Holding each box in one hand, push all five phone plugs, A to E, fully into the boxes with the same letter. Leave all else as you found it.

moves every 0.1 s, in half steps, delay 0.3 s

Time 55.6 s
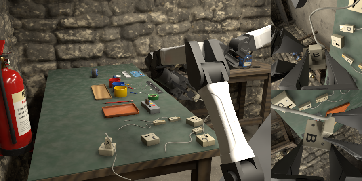C518 R563589518456558568412457480055 L561589505566555551446582482036

R509530561469518504500 L461464479501500497539
R516546590456526502500 L457472478492490497500
R512550601448530505500 L461490483481480497500
R499548606444534509500 L474508484471474498500
R483544610441538513500 L488518485467472498500
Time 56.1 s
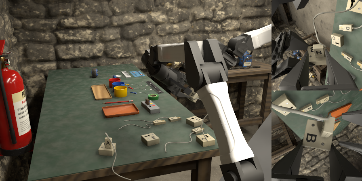C518 R563591523459565564412454489055 L556584502566555551446582482038

R469534613438540518500 L499526486463468499500
R468528614438540518500 L504528488462466502500
R466528615438542518500 L513532489461466505500
R463532614440542517500 L522536489461466505500
R465540613438542518500 L528542489461466505500
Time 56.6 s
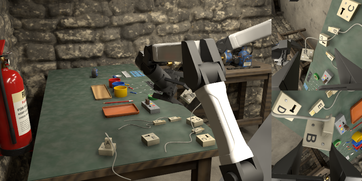C518 R563604548469588537418456537055 L551588499557566549454575453075

R469544611438542518500 L530542488461464505500
R475548605440540517500 L530544488462464507500
R479550599443540518500 L527544487464462506500
R485556588447538519500 L527546487465462505500
R490562573453532517500 L529546486465462505500
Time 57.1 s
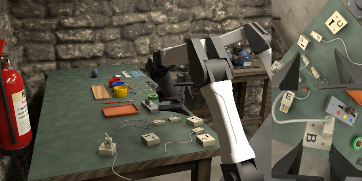C518 R556611572463593505441473576055 L555597496544581539469554422075

R494572545470520510500 L531544486466464507500
R497576520 L531544486469464508500
R500566504494504502500 L530546484469464508500
R499560496 L529546482471466507500
R499542496 L526542483474470506500
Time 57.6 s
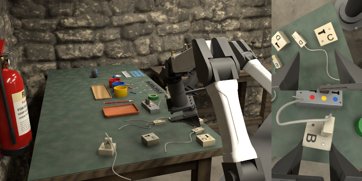C518 R552626593449583479469506595055 L563611493530593521498522403075

R499530496496500501520 L521542483476476505500
L515532488484486502500
L509522490489494500500
hold
hold
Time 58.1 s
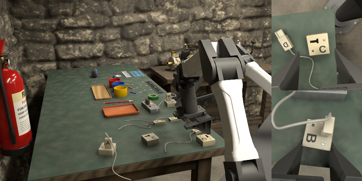C518 R551634594447582479471506595055 L568619490521597509522504403075

hold
R528498506497500499500 L506540493496498501500
R554470517501500502500 L508564493
R576452519 L508570493
R581440520503498503500 L502556495
